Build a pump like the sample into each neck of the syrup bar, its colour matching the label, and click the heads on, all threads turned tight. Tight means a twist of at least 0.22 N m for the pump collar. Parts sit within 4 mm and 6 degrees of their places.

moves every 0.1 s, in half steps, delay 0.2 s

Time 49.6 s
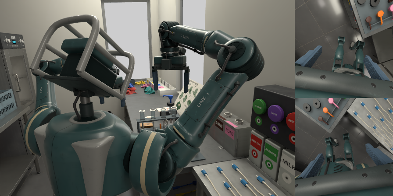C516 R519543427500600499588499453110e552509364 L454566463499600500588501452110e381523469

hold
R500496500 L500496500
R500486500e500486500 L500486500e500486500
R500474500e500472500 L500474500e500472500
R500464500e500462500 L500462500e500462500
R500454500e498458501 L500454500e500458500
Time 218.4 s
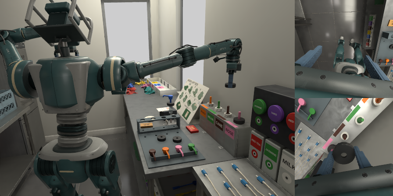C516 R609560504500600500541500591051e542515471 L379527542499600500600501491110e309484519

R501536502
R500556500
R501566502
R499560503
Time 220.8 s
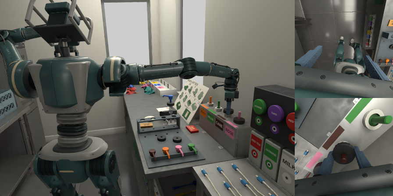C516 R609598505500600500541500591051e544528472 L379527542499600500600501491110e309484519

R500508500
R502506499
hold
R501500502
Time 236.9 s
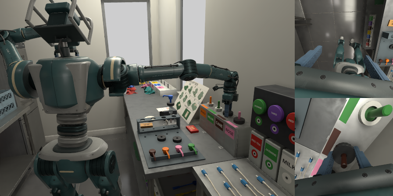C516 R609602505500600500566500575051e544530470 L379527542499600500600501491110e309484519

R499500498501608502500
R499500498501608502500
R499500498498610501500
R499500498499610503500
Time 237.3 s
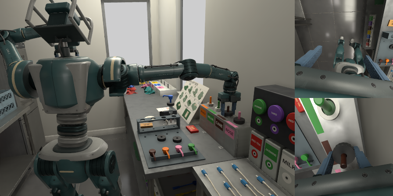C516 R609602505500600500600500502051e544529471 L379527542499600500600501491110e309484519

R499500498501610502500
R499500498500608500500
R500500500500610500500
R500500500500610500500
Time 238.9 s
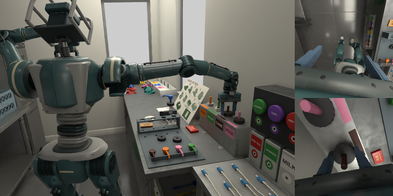C516 R609602505500600500401500515051e543526475 L379527542499600500600501491110e309484519

hold
hold
R501500502500500500513
hold
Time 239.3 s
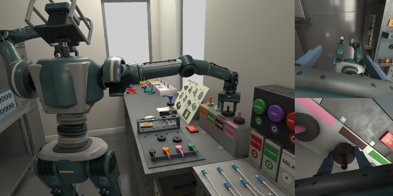C516 R609602505500600500413500549051e543526476 L379527542499600500600501491110e309484519

R500500500
hold
hold
R500500500500470500500
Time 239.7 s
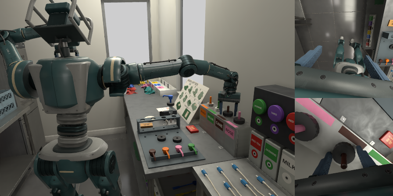C516 R609602505500600500413500549064e543526476 L379527542499600500600501491110e309484519

R500500500500426500500
R500500500500400500500
R500500500500394500500
R500500500500392500500
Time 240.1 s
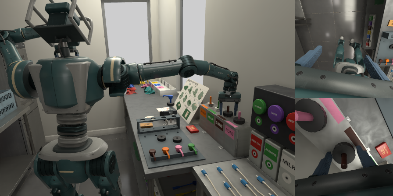C516 R609602505500600500401500515064e543526475 L379527542499600500600501491110e309484519

R500500500500392500500
R499502498500394500500
R500502500500392500500
R498500501500392500500
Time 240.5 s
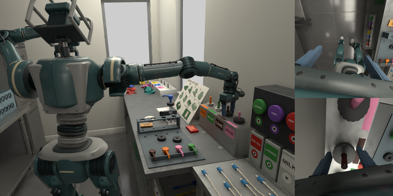C516 R609602505500600500422500438064e544527473 L379527542499600500600501491110e309484519

R500498500500392500500
R500500500500392500500
R500500500500392500500
R500500500500392500500
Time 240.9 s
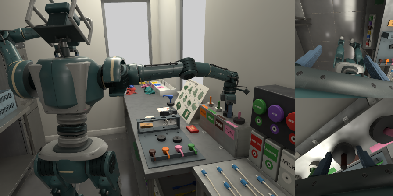C516 R609602505500600500492500400064e544528472 L379527542499600500600501491110e309484519

R499500498500392500500
R500500500500392500500
R500500500500392500500
R500500500500392500500
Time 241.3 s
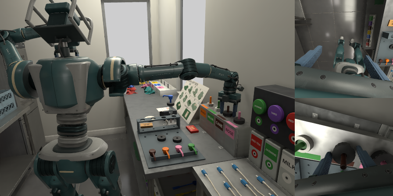C516 R609602505500600500568500426064e544529472 L379527542499600500600501491110e309484519

R500500500500392500500
R500500500500392500500
R500500500500392500500
R500500500500392500500
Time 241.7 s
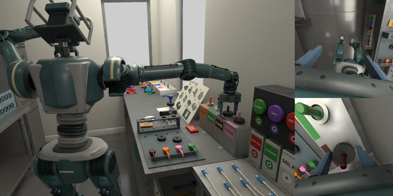C516 R609602505500600500600500500064e544530472 L379527542499600500600501491110e309484519

R500500500499392498500
R500500500502392499500
R500500500502392499500
R500500500500420500500
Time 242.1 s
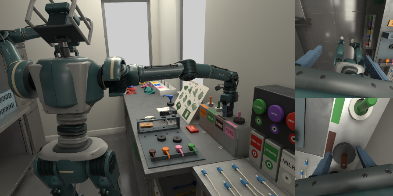C516 R609602505500600500568500573064e544530471 L379527542499600500600501491110e309484519

R500500500500462500500
hold
hold
R500502500500502500484
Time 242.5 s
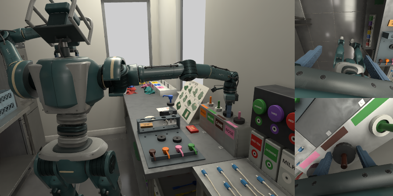C516 R609602505500600500528500596064e544530471 L379527542499600500600501491110e309484519

hold
hold
hold
hold
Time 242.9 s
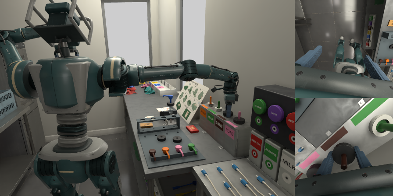C516 R609602505500600500528500596052e544530471 L379527542499600500600501491110e309484519

R500498500500528500500
R500500500500572500500
R500500500500598500500
R500500500498606501500
R500500500498608501500
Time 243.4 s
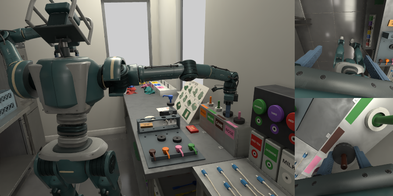C516 R609602505500600500551500586052e544530471 L379527542499600500600501491110e309484519

R500500500500608500500
R500500500501608502500
R500500500501608502500
R500500500500606500500
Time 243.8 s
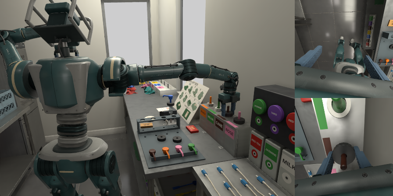C516 R609602505501600500598499522052e544530471 L379527542499600500600501491110e309484519

R500500500500606500500
R500500500501606502500
R500500500501608502500
R500500500501608502500
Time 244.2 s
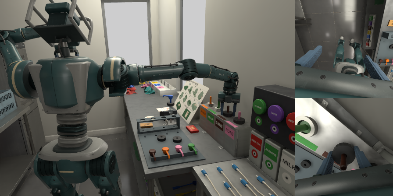C516 R609603505501600500583500444052e544529471 L379527542499600500600501491110e309484519

R500500500501606502500e497492510
R500498500500606500500
R500498500500608500500
R500498500500608500500
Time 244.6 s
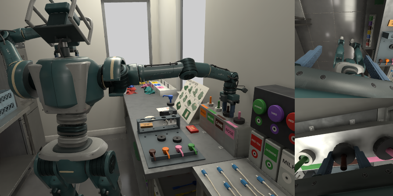C516 R609603505500600500516500401052e544528473 L379527542499600500600501491110e309484519

R500498500500608500500
R500498500500608500500
R501498502500608500500
R501498502500594500500
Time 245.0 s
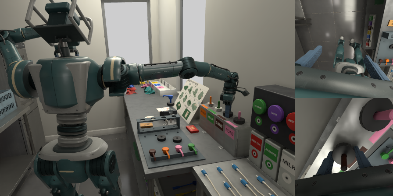C516 R609603505500600500440500420052e544528474 L379527542499600500600501491110e309484519

R501498502500572500500
R501498502500552500500
R501498502500538500500
R500498500500524500500
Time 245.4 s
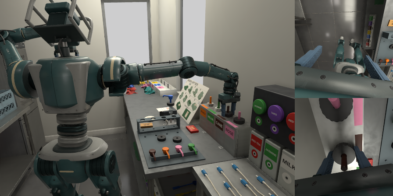C516 R609603505500600500403500477052e543527474 L379527542499600500600501491110e309484519

hold
hold
R500500500500502500500
hold
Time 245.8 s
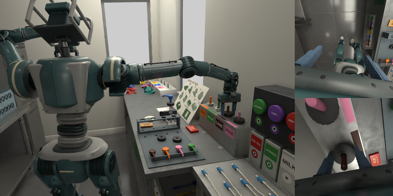C516 R609603505500600500400500495051e543527474 L379527542499600500600501491110e309484519

R500500500500510500500
R500500500500522500500
R500500500500522500500
hold
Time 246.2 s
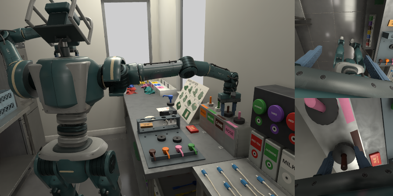C516 R609603505500600500400500498051e543527475 L379527542499600500600501491110e309484519

R500500500500506500500
hold
R500500500500504500513
hold
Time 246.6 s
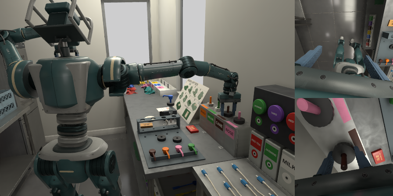C516 R609603505500600500400500506051e543527474 L379527542499600500600501491110e309484519

R500500500500504500500
hold
hold
R500484500e499486503
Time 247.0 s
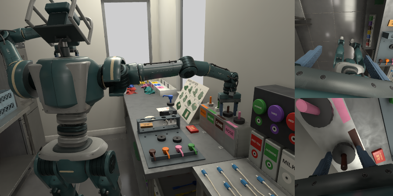C516 R609603505500600500400500507064e543527474 L379527542499600500600501491110e309484519

R500464500e500480494
R498456501500478500500e499480485
R497462499500446500500
R500466500500426500500
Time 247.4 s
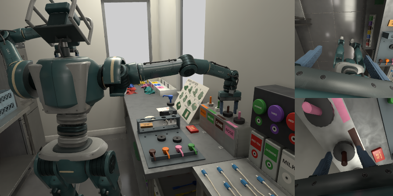C516 R609599505500600500400500508064e543525474 L379527542499600500600501491110e309484519

R500468500500418500500
R500466500500416500500
R497468499500418500500
R500472500500432500500
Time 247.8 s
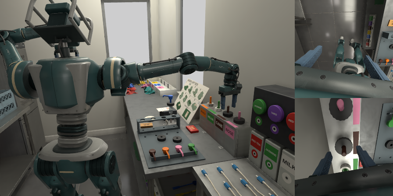C516 R609591505500600500409500459064e543522471 L379527542499600500600501491110e309485519

R500480500500450500500
R500488500498472501500
R500496500500488500500
R500500500500498500500
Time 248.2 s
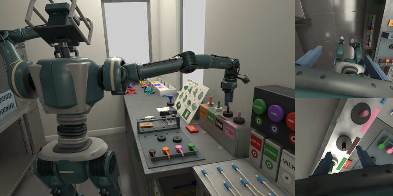C516 R609584505500600500441500419064e543521470 L379527542499600500600501491110e309485519

hold
hold
hold
B500502500
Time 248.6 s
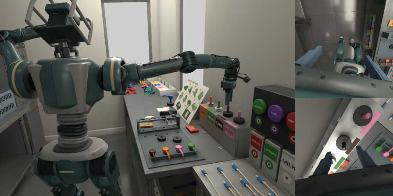C516 R609584505500600500445500416064e543521470 L379527542499600500600501491110e309485519

B501508500
B502516500
B503523500
B504528500
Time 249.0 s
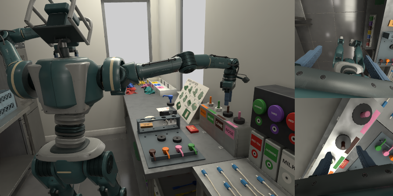C516 R607584505500600500445500416064e542521470 L377527542499600500600501491110e308485519

B505531500
B504531500
B504530500
B503526499
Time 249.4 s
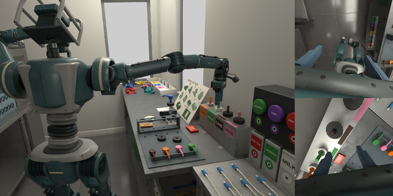C516 R594584508500600500445500416064e530521473 L364527545499600500600501491110e297485522

B503520499
B502513500
hold
hold
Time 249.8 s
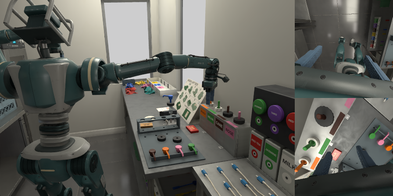C516 R584584510500600500445500417064e519521475 L354527548500600500600500491110e285485524

hold
hold
hold
R486506503500488500500e500496483
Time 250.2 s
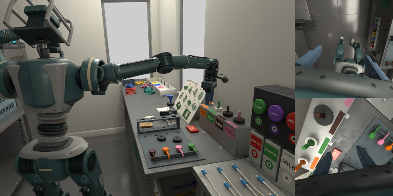C516 R584584511500600500445500417064e518521476 L354527547499600500600501491110e284485524

R474516505500478500500e498484471
R468522505500474500500e496478472
R453528507500462500500
R439538508500450500500
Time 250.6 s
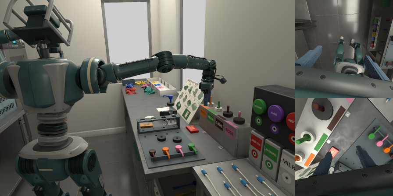C516 R580586511500600500454500411064e518519472 L354527548499600500600501491110e284485524

R429544505500442500500
R417552505500430500500
R404560510500420500500
R397564510500418500500
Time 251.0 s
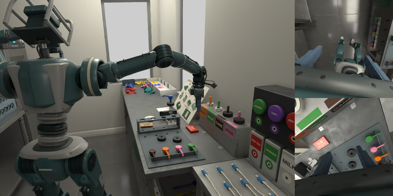C516 R566595512500600500493500400064e516512466 L354527548499600500600501491110e284485524

R393566512498416501500
R398562512498416501500
R395564511501414502500e503508509
R397566510501416502500
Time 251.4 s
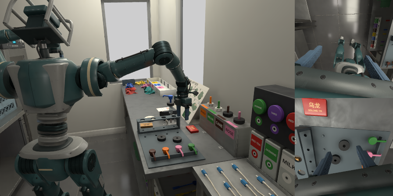C516 R543609515501600499553499415064e514509462 L353527548499600500600501491110e284485524

R402564511500420500500
R414558510500428500500
R433552508500442500500
R462544506500468500500
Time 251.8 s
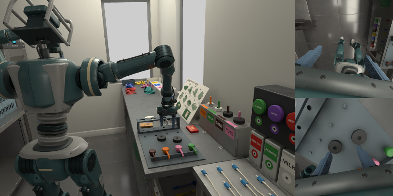C516 R521623517500600500593500463064e516513465 L354527548499600500600501491110e284485524

R483538500
R496522500
hold
hold
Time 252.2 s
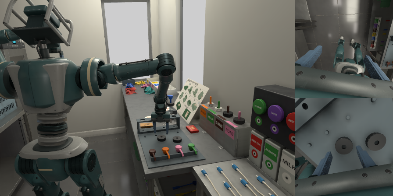C516 R514632518500600500599500483064e518522466 L354527548499600500600501491110e284485524

hold
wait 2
R503500501
hold
hold
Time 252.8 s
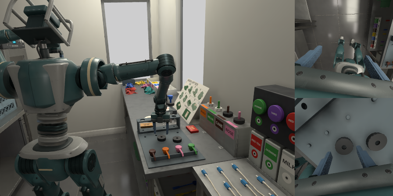C516 R514632518500600500598500483064e518523467 L354527548499600500600501491110e284485524

R500502500
R500514500
R501526502
R501532502
R501532502
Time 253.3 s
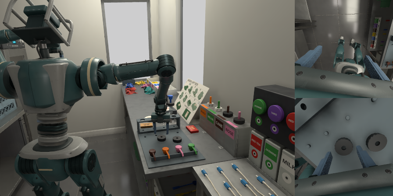C516 R514634518500600500599500483064e518524467 L353527548499600500600501491110e284485524

R500530500
R500526500
R502516499
R500504500
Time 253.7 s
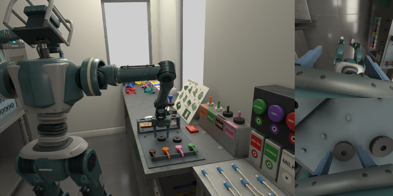C516 R514640518500600500598500483064e519531467 L354527548499600500600501491110e284485524

hold
hold
R500500500500500500485
hold
hold
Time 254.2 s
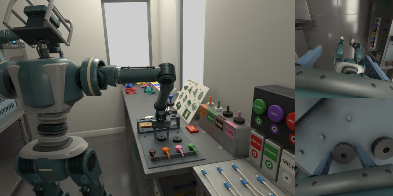C516 R514642518500600500598500483064e519533467 L354527548499600500600501491110e284485524

hold
R500496500
R504478499500498500500
R511460496500494500496
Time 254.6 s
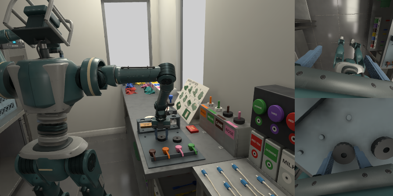C516 R514642518500600500598500483052e519533467 L354527548499600500600501491110e284485524

R532448488500482500500
R554442478500470500500
R574434470500460500500
R587426466500452500500
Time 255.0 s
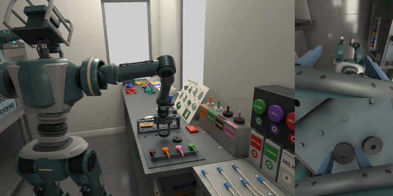C516 R519633516501600500600499492052e518524467 L353527548499600500600501491110e284485524

R591422464501448502500
R593422463498446501500
R593422463498446501500
R591422464500448500500
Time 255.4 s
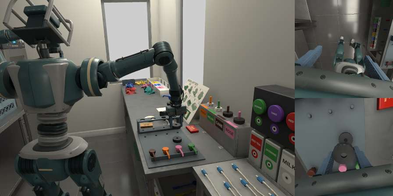C516 R538617509500600500596500528052e515509463 L353527548499600500600501491110e284485524

R591424464500448500500
R593424463500446500500
R593422463500446500500
R591424464499448498500
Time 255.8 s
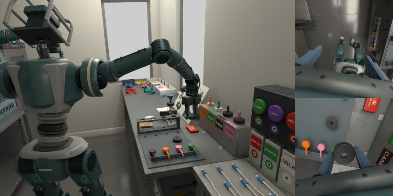C516 R559600501500600500578500562052e513507456 L353527548499600500600500491110e284485524

R591426464499450498500
R586428466499452498500
R569442472499462498500
R546464479500474500500
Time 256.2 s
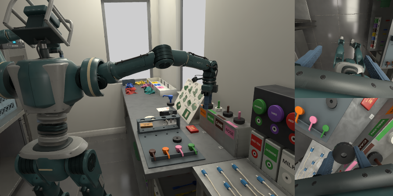C516 R579583493500600500549500587052e514512456 L353527548499600500600500491110e284485524

R524484489500486500500
hold
R502498499
hold
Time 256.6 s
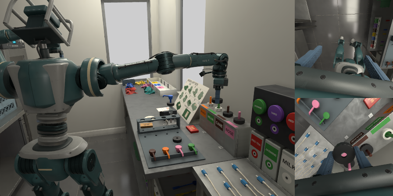C516 R587576490500600501533500594052e517520463 L354527548499600500600501491110e284485524

B501499500
B508497500
B520493500
B534488500
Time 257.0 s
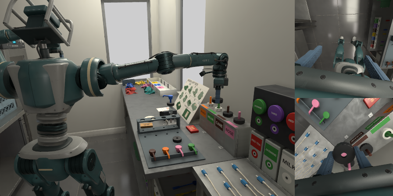C516 R588576490500600500533500594052e517520463 L354527548499600500600501491110e284485525

B545484500
R501504504498500501500 B552481500
B554481500
B550482500
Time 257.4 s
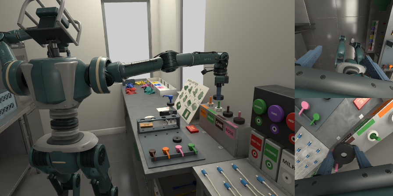C516 R595576505500600500534500594052e523520476 L361527563499600500600501491110e290485537

B542485500
B531489500
B517494500
hold
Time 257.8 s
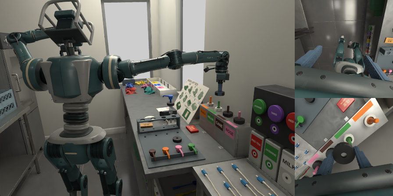C516 R604576526500600500533500594052e533520497 L370528584499600500600501491110e300485559

hold
hold
hold
R501502504
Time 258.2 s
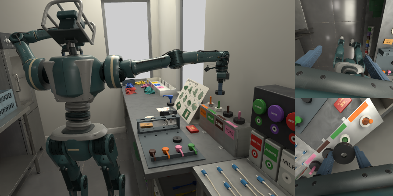C516 R605576527500600500534500594052e535520501 L371527585499600500600501491110e302485563

hold
hold
hold
hold
